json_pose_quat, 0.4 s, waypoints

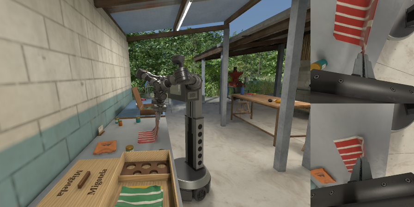R 350 -48 225, 18 8 -98, -93 34 -15, 2. L 444 209 223, 8 -18 -98, -93 34 -14, 2. Base. Camera 978 1342 602, -40 -90 -19, -91 42 -5
{"right": {"position": [0.350, -0.048, 0.225], "rotation": [0.099, -0.576, 0.811, -0.020], "gripper": 0.002}, "left": {"position": [0.444, 0.209, 0.223], "rotation": [0.016, 0.568, -0.817, 0.098], "gripper": 0.002}, "base": [0.000, 0.000, 0.000]}

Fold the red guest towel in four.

{"right": {"position": [0.321, -0.037, 0.194], "rotation": [0.085, -0.576, 0.813, -0.003]}, "left": {"position": [0.416, 0.220, 0.194], "rotation": [0.027, 0.566, -0.820, 0.078], "gripper": 0.000}}
